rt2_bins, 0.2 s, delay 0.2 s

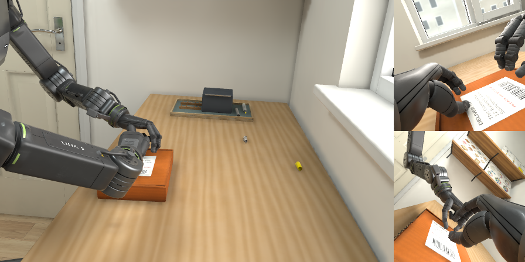R 413 -231 82, 21 68 -70, 21 66 72, 18, tips 13 24 104, 20 55 106, 6 55 105, -8 34 56, -18 33 50. L 465 -149 56, 22 -56 -80, -86 27 -42, 17, tips 12 -24 104, 20 -54 105, 5 -54 105, -8 -34 56, -18 -33 50. Base. Camera 323 -1020 443, 28 89 -35, 96 -28 5

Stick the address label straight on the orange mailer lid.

0 127 127 120 128 128 128 199 128 128 128 128 128 128 128 128 128 128 128 128 128 128 128 128 128 128 128 128 128 170 129 127 128 128 128 128 128 128 128 128 128 128 128 128 128 128 128 128
